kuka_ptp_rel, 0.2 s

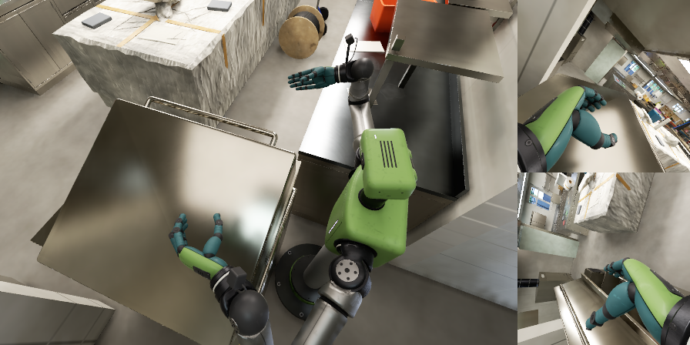R joints 77 75 -7 128 85 -97 153, 399 -323 1444, 77 64 -8, 50 -67 -55, 96, tips 15 -12 123, 21 106 124, 4 106 125, -13 107 122, -28 104 102. L joints 64 72 -6 116 89 -66 97, 456 294 1474, 42 -89 -17, -90 -42 -4, 62, tips 15 -8 124, 21 -85 126, 4 -85 125, -12 -85 122, -28 -92 108. Camera 252 449 2007, 19 -51 -84, -93 -36 0

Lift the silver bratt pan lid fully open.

R: PTP_REL {A1 3.39, A2 4.39, A3 -2.38, A4 1.31, A5 5.89, A6 -2.15, A7 3.00}
L: PTP_REL {A1 7.70, A2 -2.00, A3 -4.40, A4 2.08, A5 -2.62, A6 -3.92, A7 -6.92}
L: GRIP(49.6)
L: SET_thumb({thumb_x 1.0, thumb_y -12.8, thumb_z -1.1})
L: SET_index({index_x 0.0, index_y 4.4, index_z 0.0})
L: SET_ring({ring_x 0.0, ring_y -0.1, ring_z 0.0})
L: SET_little({little_x -0.3, little_y 2.8, little_z -0.1})
